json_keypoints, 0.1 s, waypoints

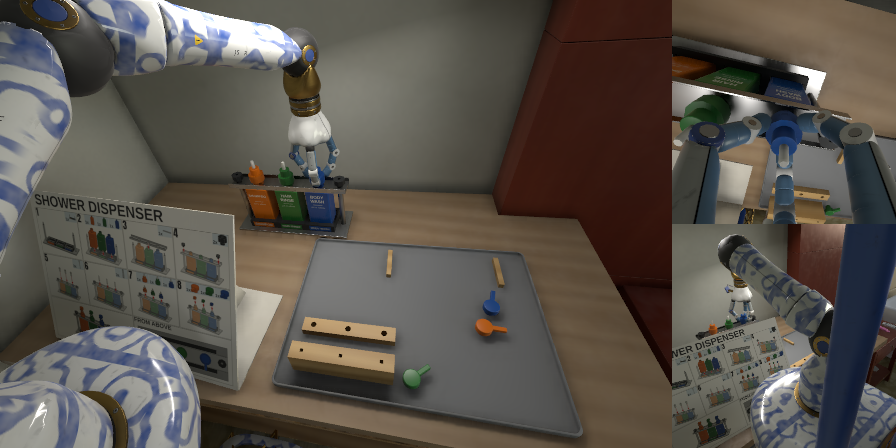R 637 -130 154, 0 0 -100, -30 -95 -1, 29, tips 0 -23 146, 19 11 146, -19 12 146. Base. Camera 77 -324 538, 71 21 -68, 20 -98 -9
{"arm": {"points": [637.1, -130.2, 273.6, 644.8, -106.2, 153.7, 629.8, -153.1, 153.4], "thumb": [0.0, -22.6, 146.0], "index": [19.5, 11.4, 146.0], "middle": [-19.3, 11.9, 146.2]}, "base": [0.0, 0.0, 0.000]}

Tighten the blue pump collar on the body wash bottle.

{"arm": {"points": [637.3, -128.8, 274.3, 652.8, -119.3, 154.4, 622.5, -137.6, 154.3], "thumb": [0.0, -6.0, 138.6], "index": [-0.3, 0.2, 134.9], "middle": [0.6, -1.0, 135.0]}, "base": [0.0, 0.1, 0.000]}
